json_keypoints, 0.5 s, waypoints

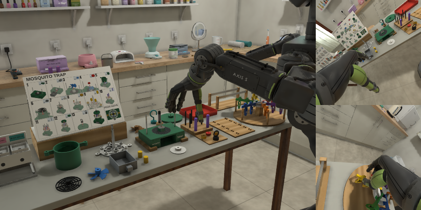R 376 -542 116, -1 0 -100, -83 -56 1, 11, tips 15 28 124, 15 66 126, 7 43 73, -10 40 65, -21 39 59. L 289 452 311, 0 0 -100, -94 35 0, 96, tips 15 12 123, 21 -106 124, 4 -106 125, -13 -107 122, -28 -104 102. Base. Camera -143 1211 646, 55 -76 -33, -81 -58 -2
{"right": {"points": [377.0, -542.1, 236.3, 388.9, -533.6, 116.1, 363.0, -551.2, 116.4], "thumb": [15.2, 28.3, 124.2], "index": [15.4, 65.8, 125.5], "middle": [6.7, 43.3, 72.7], "ring": [-9.9, 40.4, 65.5], "little": [-21.1, 38.7, 59.1]}, "left": {"points": [289.6, 452.3, 431.0, 234.8, 471.8, 311.1, 343.7, 431.7, 310.9], "thumb": [15.1, 12.0, 123.1], "index": [21.1, -105.7, 124.2], "middle": [4.0, -106.2, 125.3], "ring": [-12.5, -106.9, 121.5], "little": [-28.1, -104.4, 102.2]}, "base": [0.0, 0.0, 0.000]}

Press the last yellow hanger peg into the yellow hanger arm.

{"right": {"points": [362.4, -548.8, 224.0, 375.5, -538.9, 104.1, 349.8, -556.4, 103.9], "thumb": [15.0, 27.9, 124.2], "index": [14.7, 66.4, 125.0], "middle": [5.7, 43.3, 74.0], "ring": [-9.9, 40.7, 65.1], "little": [-20.8, 38.8, 59.3]}, "left": {"points": [287.8, 454.0, 430.8, 233.2, 473.3, 310.8, 342.1, 433.2, 310.9]}}
